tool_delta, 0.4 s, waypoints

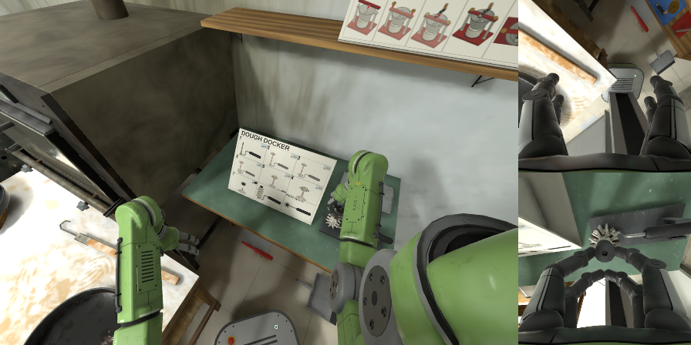R 294 656 363, 0 100 1, 83 0 -56, 23, tips 18 -19 147, 18 20 147, -18 6 142, -18 -7 142. L -282 679 226, 0 100 0, 97 0 24, 126, tips 18 74 147, 18 -74 147, -18 -74 147, -18 74 147. Base. Camera 808, 0 77 64, 100 0 0

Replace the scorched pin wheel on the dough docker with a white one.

R503510488500499430485t500510496i500485495m500501500r500499500 L500500500500500500500 B500500500
